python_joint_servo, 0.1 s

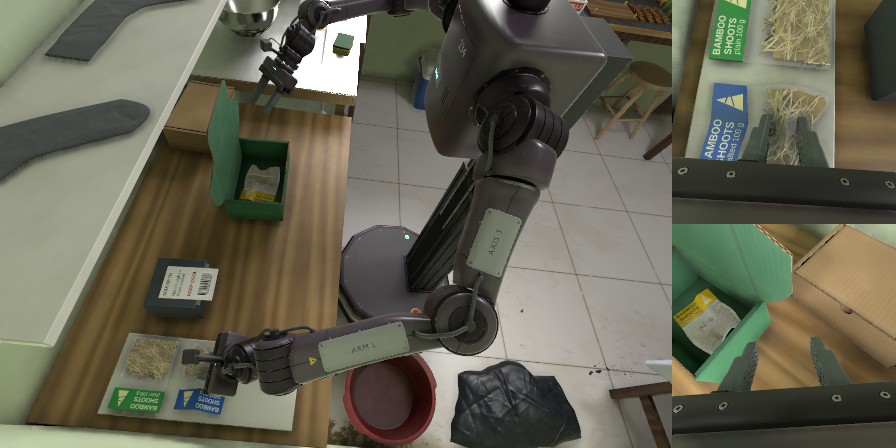R joints 29 61 -40 104 -45 -12 65, 562 -209 139, 53 46 -71, 64 -77 -1, 55. L joints 24 57 -29 63 -41 -10 60, 595 507 26, 57 -4 -82, -7 -100 0, 26. Torso joints 798. Base. Camera 395 626 824, -8 -53 -85, -100 -1 10
right.servo_j([0.508, 1.063, -0.693, 1.812, -0.778, -0.205, 1.139])
right.gripper.move(0.055)
left.servo_j([0.425, 0.999, -0.509, 1.102, -0.719, -0.183, 1.051])
left.gripper.move(0.026)
torso.move(0.798)
base.move(0.000, 0.000, 0.000)

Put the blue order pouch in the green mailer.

left.servo_j([0.420, 1.001, -0.511, 1.111, -0.713, -0.192, 1.052])
left.gripper.move(0.023)
